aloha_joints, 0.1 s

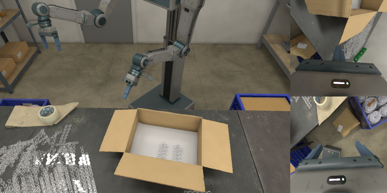R joints 43 6 74 19 -110 168, 722 -247 283, 12 22 -97, 28 -94 -18, 110. L joints 0 -4 106 -13 -60 117, 595 249 149, 71 15 -68, 59 39 71, 0. Torso joints 920. Camera 1030 886 924, -47 -52 -71, -73 68 -1
[0.007, -0.070, 1.850, -0.234, -1.052, 2.042, 0.00, 0.758, 0.101, 1.296, 0.324, -1.922, 2.935, 1.00, 0.920]

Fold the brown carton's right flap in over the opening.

[-0.089, -0.108, 1.851, -0.358, -0.877, 2.142, 0.00, 0.760, 0.100, 1.292, 0.323, -1.920, 2.935, 1.00, 0.920]
